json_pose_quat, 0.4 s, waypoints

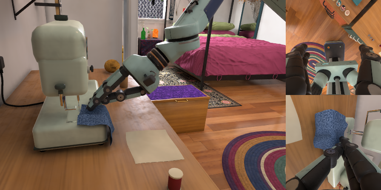R 279 -766 77, 50 -55 -68, 40 -54 74, 0, tips 0 26 174, 15 28 192, -15 26 191. L 527 -5 372, 0 0 -100, 0 -100 0, 152, tips 0 92 177, 15 -91 178, -15 -91 178. Camera 690 -417 320, -81 -46 -36, -50 86 4
{"right": {"position": [0.279, -0.766, 0.077], "rotation": [0.371, 0.864, 0.301, 0.157], "gripper": 0.000, "thumb": [0.000, 0.026, 0.174], "index": [0.015, 0.028, 0.192], "middle": [-0.015, 0.026, 0.191]}, "left": {"position": [0.527, -0.005, 0.372], "rotation": [0.000, -1.000, -0.001, -0.001], "gripper": 0.152, "thumb": [0.000, 0.092, 0.177], "index": [0.015, -0.091, 0.178], "middle": [-0.015, -0.091, 0.178]}}

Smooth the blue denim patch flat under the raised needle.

{"right": {"position": [0.289, -0.783, 0.073], "rotation": [0.370, 0.854, 0.324, 0.172], "thumb": [0.000, 0.046, 0.160], "index": [0.015, 0.018, 0.190], "middle": [-0.015, -0.002, 0.186]}, "left": {"position": [0.528, -0.006, 0.372], "rotation": [0.001, -1.000, -0.002, -0.001]}}
